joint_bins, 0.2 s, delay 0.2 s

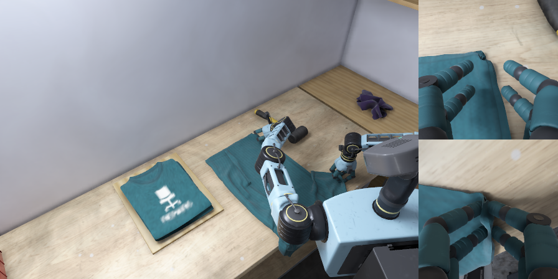R joints 92 34 -108 101 -92 74 -19, 453 -115 894, -1 -1 -100, -6 -100 1, 0, tips 18 -10 128, 19 6 127, -19 9 129, -19 -7 128. L joints 85 9 -108 42 -124 59 -15, 740 193 929, 59 34 -73, 44 -90 -6, 35, tips 19 26 131, 19 -25 131, -19 -25 132, -19 25 131. Torso joints 717. Base. Camera -397 480 2049, 71 -1 -71, -7 -100 -5

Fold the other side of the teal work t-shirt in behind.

128 128 128 128 128 128 128 0 128 128 128 128 128 128 128 128 128 128 128 128 128 129 128 129 128 128 128 91 128 128 128 128 128 128 128 128 128 128 128 128 128 128 128 128
